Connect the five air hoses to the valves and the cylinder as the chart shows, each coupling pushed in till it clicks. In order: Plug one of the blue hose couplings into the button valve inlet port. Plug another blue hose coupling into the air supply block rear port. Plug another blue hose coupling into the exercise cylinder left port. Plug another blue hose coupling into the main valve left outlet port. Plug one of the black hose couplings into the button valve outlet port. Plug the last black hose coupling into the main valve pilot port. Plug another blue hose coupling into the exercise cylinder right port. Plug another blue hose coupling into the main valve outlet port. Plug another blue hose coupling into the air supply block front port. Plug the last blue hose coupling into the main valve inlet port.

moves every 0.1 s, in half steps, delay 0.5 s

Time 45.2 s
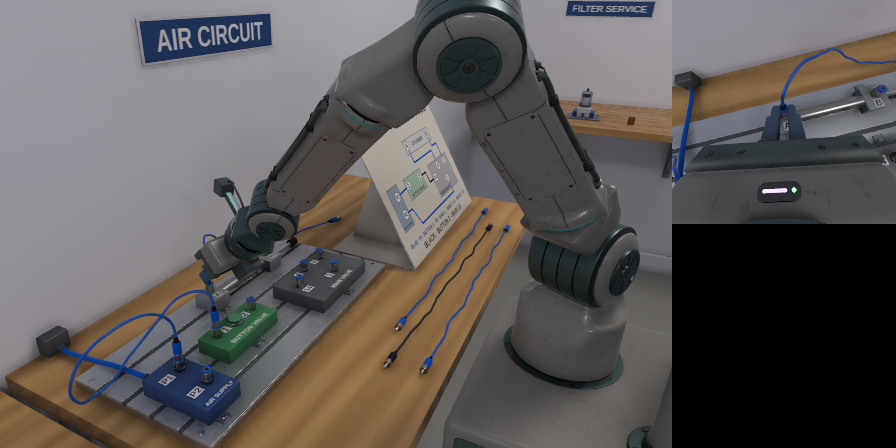C524 R446609444444570545562500578011e531508379

hold
R503498497
R511492491499498498500
R519482489497498497500
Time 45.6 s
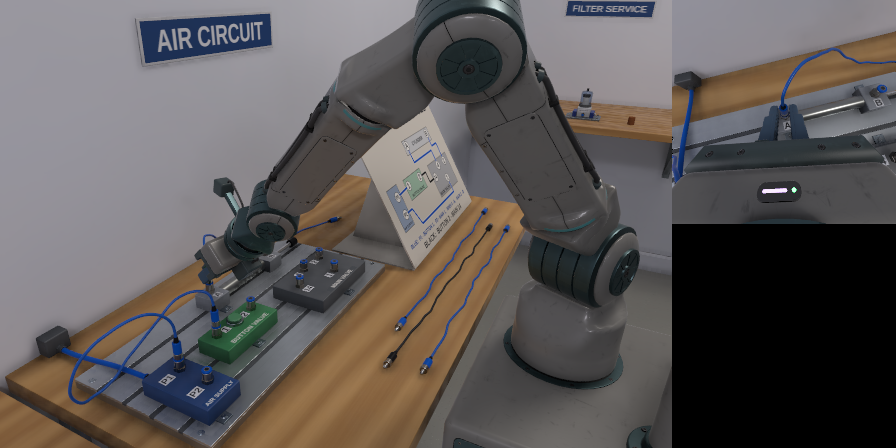C524 R446609444444570545562500578026e531508379

R526470494496496495500
R528460500494492492500
R529450512491486486500
R527444527489482483500
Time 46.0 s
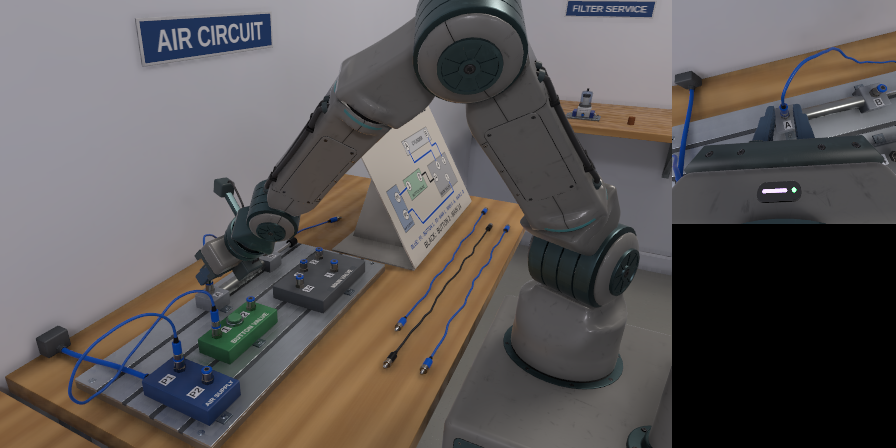C524 R447609443444570545562500578026e532507379

R525442539490482482500e562454615
R522444545489482481500e553470591
R521448547488478476500
R525450558488476473500
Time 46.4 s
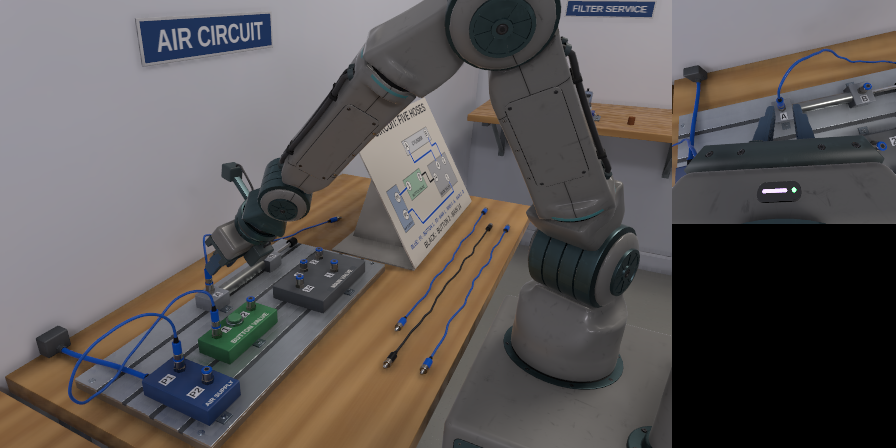C524 R453601443446575538557500582026e543497389

R528456565490474472500
R531466568490474472500
R529478572490474472500
R530486576491474471500
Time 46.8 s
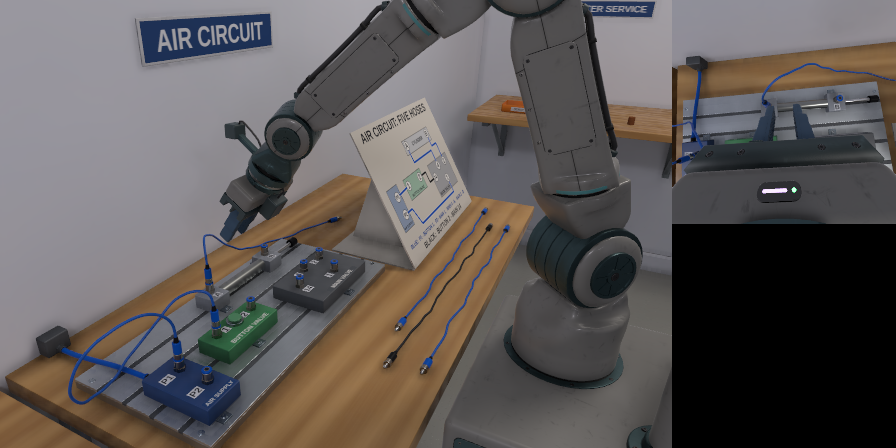C524 R458590451454585524545499589026e554490410

R531494578494474468500
R534500578496476470500
R534504578497476469500
R533506580498476470500
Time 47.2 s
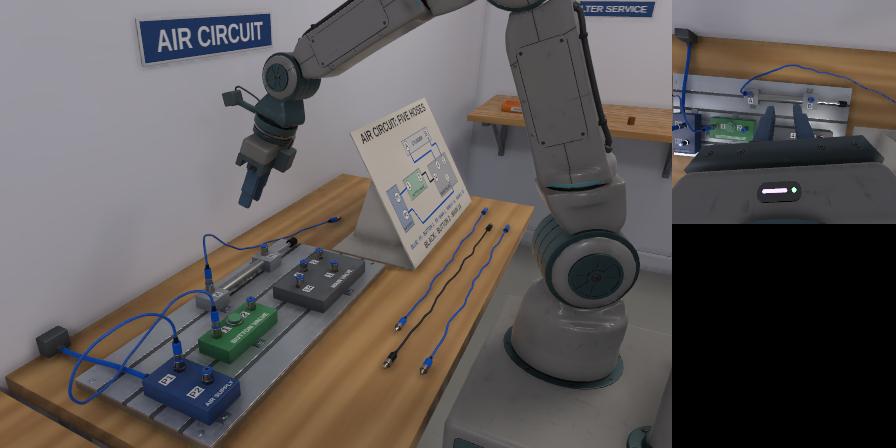C524 R464582465468594509528500596026e553491419

R530512576500474469500
R530518574500474469500
R528524571503476469500
R527530566504476471500
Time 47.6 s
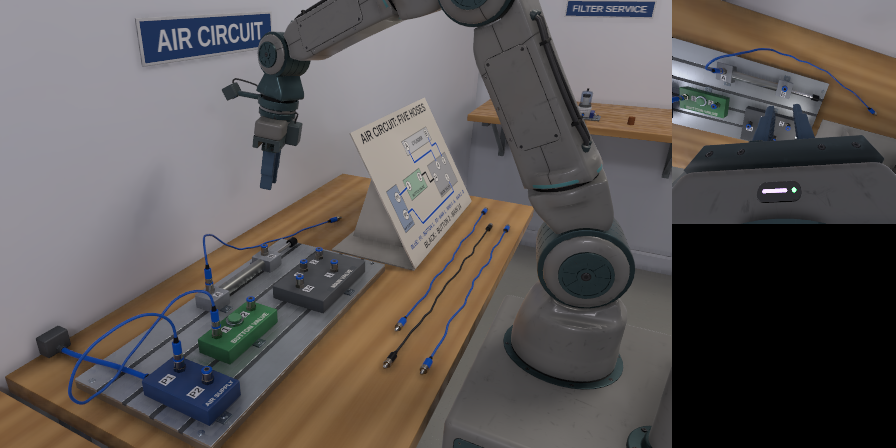C524 R471581482489599501509500600026e544496428

R524536563506476469500
R524540563507476471500
R523544562508474470500
R523546559510474471500
